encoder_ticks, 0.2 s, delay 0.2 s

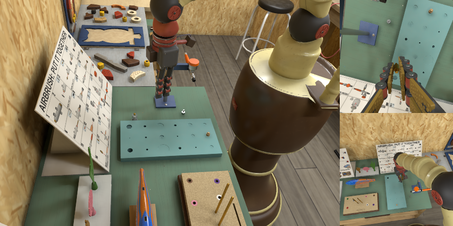R joints -20 14 24 95 -4 49 3, 549 177 171, -3 -6 -100, -34 94 -5, 11. Torso joints 256. Base. Camera 635 855 713, -13 -72 -68, -99 9 10
1818,2210,2325,3125,2007,2609,2080,11,256,0,0,2048

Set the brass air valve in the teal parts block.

1727,2299,2334,3083,1879,2666,1873,8,256,0,0,2048
